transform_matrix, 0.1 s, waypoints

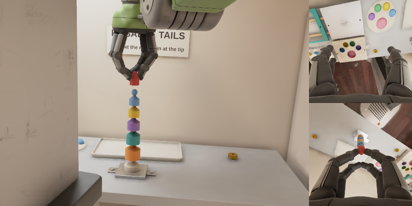R 412 0 1017, 0 0 -100, -64 77 0, 10, tips 18 -10 146, 18 15 146, -18 6 143, -18 -4 143. L 387 344 987, 0 0 -100, 0 -100 0, 126, tips 18 74 147, 18 -74 147, -18 -74 147, -18 74 147. Base. Camera -271 -229 1115, 94 24 -23, 26 -97 4
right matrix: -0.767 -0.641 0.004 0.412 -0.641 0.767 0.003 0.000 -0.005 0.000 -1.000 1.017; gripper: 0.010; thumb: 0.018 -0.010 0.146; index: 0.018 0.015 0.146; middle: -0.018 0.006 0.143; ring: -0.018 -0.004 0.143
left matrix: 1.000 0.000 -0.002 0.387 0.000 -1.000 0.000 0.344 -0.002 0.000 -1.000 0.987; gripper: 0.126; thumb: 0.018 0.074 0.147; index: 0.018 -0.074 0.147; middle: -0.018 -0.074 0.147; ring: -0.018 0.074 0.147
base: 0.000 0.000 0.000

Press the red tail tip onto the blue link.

right matrix: -0.767 -0.642 0.000 0.411 -0.642 0.767 0.004 0.000 -0.003 0.003 -1.000 1.015; gripper: 0.000; thumb: 0.018 0.013 0.133; index: 0.018 -0.020 0.127; middle: -0.018 -0.019 0.127; ring: -0.018 0.021 0.127
left matrix: 1.000 0.000 0.000 0.387 0.000 -1.000 0.001 0.344 0.000 -0.001 -1.000 0.987
